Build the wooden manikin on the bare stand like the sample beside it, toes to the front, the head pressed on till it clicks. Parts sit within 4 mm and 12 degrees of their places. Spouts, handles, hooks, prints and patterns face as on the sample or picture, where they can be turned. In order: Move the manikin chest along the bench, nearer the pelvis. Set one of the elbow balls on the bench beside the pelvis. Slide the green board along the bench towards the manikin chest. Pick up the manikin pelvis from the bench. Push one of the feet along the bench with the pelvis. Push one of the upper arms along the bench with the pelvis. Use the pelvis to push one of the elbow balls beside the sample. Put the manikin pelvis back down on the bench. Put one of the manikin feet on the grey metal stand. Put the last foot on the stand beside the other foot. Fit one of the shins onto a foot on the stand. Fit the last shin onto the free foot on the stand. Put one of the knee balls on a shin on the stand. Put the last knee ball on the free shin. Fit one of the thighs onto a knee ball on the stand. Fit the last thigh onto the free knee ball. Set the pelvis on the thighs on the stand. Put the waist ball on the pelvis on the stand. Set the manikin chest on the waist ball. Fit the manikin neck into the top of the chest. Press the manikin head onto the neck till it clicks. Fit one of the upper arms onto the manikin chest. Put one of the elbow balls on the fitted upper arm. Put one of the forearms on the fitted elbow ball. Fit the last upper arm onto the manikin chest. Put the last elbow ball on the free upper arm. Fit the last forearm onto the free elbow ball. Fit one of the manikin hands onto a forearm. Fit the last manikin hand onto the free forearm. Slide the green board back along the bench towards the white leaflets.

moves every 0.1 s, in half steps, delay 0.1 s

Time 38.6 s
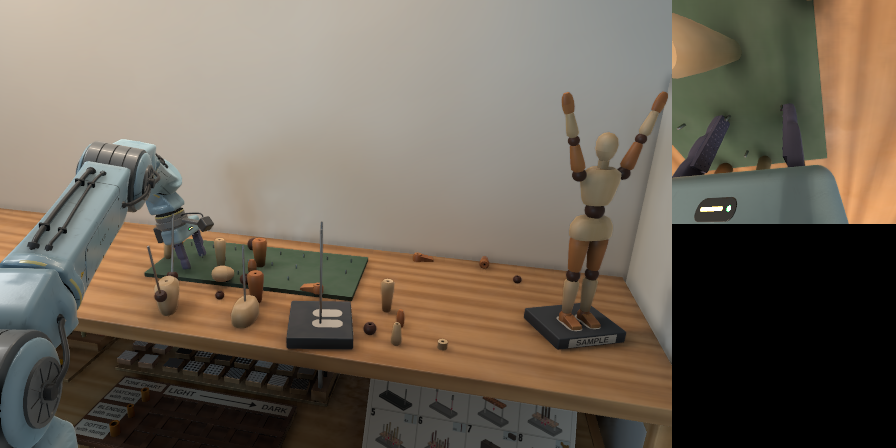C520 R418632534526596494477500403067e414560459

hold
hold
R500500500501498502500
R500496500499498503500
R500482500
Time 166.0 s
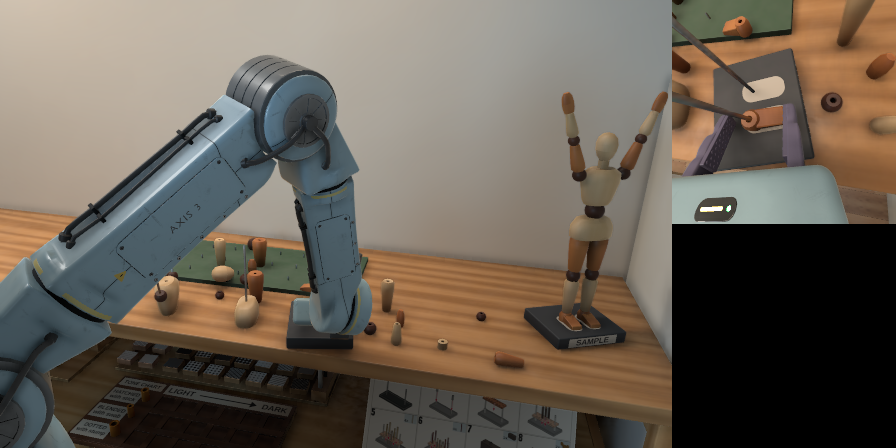C520 R502627473502556583600500498058e484524403

R502500495
R503496486
R503492475e505490476
R507486458500498500500
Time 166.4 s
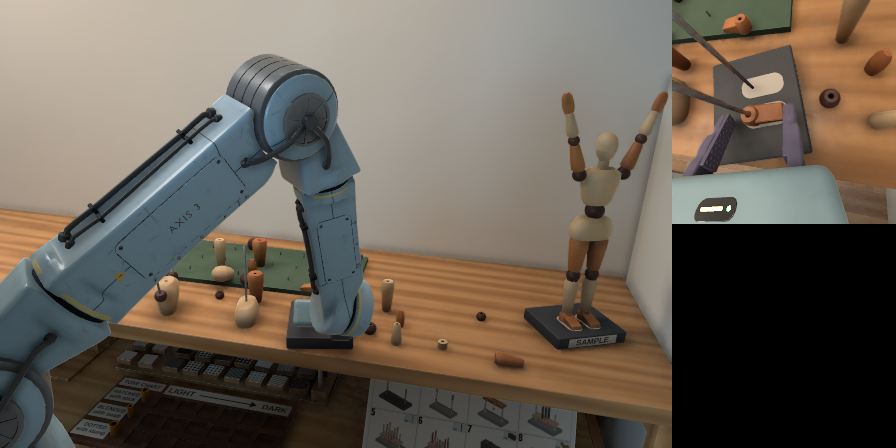C520 R503626471501556583600500498058e484524402

R512482450498494501500
R526478468496490502500
R534476494496484500500
R534480519493478499500
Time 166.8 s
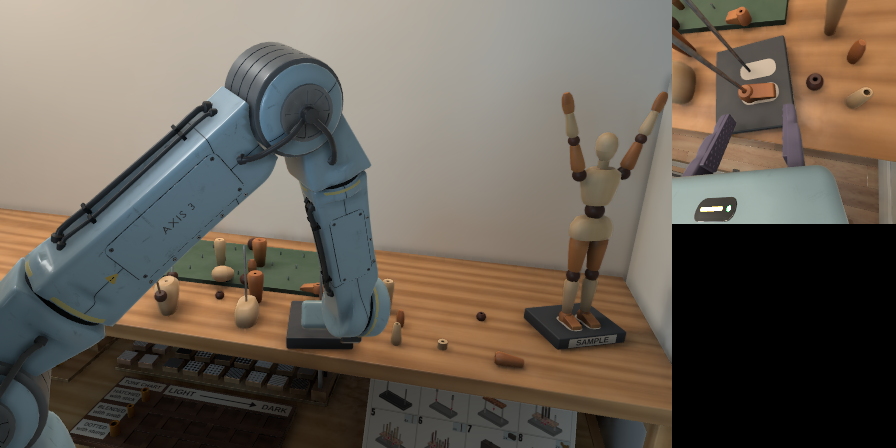C520 R507622463497558582600500504058e486521394

R529484533493474499500
R523488545491470499500
R515488548490468498500
R508488557490462496500
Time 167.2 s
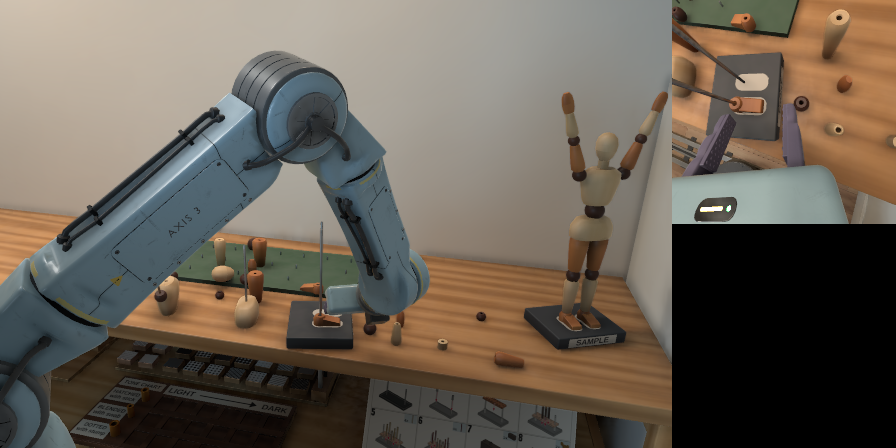C520 R512618471481563576597500524058e487523396

R503490564488458496500
R496490569487456495500
R488490570488454492500
R479494569490454491500
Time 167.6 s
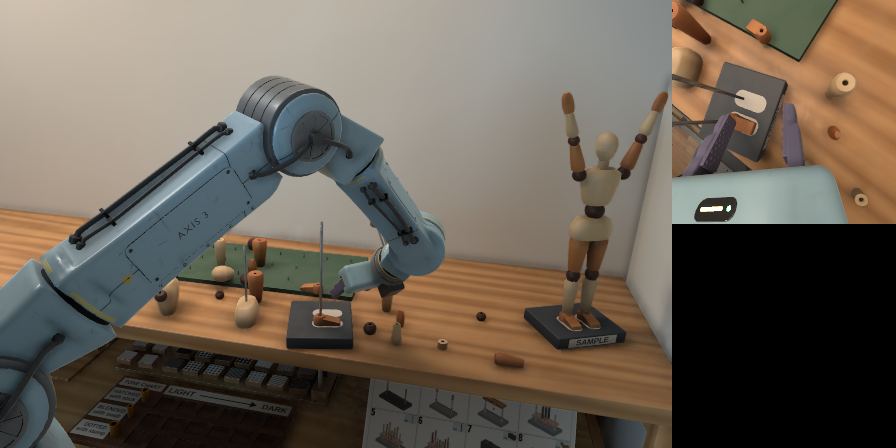C520 R512616485462570561585500553058e486530408

R474496567490454491500
R468496565489454489500
R462498565491454489500
R453504565494456490500
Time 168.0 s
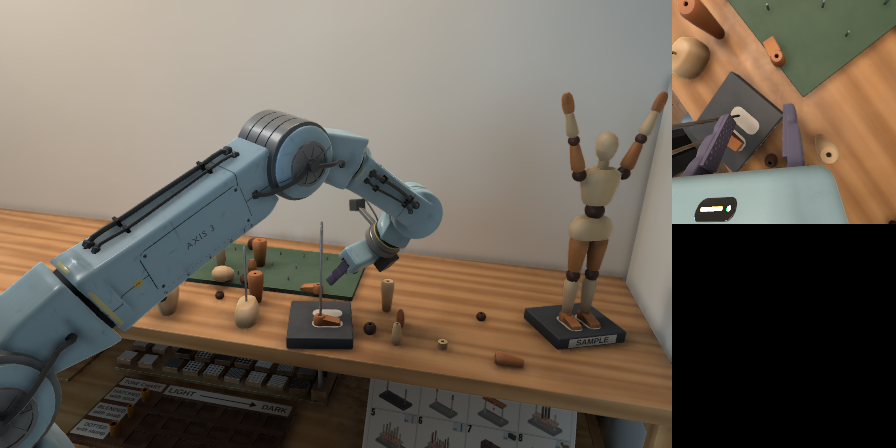C520 R507615499449577539561500579058e483541422

R450510562496462491500
R453518550497476493500
R461524538498486496500
R478524520
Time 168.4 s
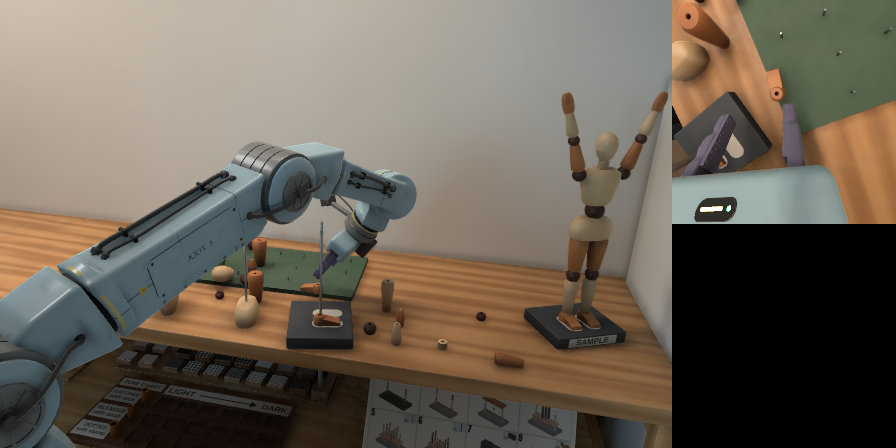C520 R496618511447581523541500591058e478554435

R492522508
R498516501
R500510500
R502506499
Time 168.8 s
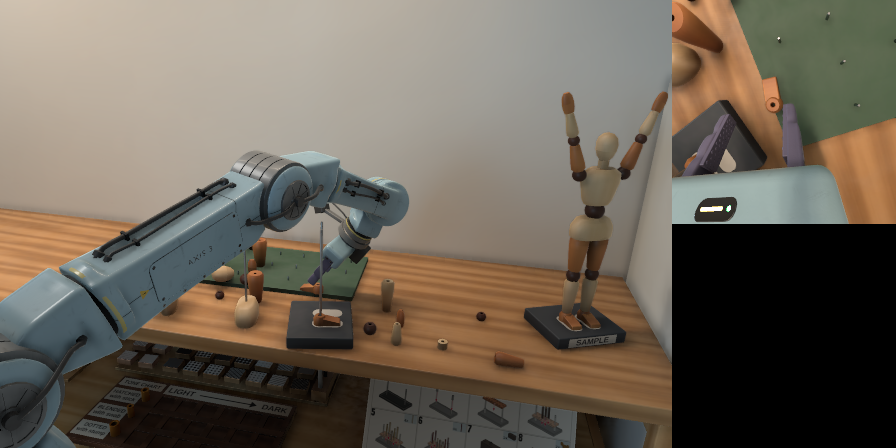C520 R495622513446581523540500592058e476558438

hold
R500500500
hold
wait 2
R496508502499498498476
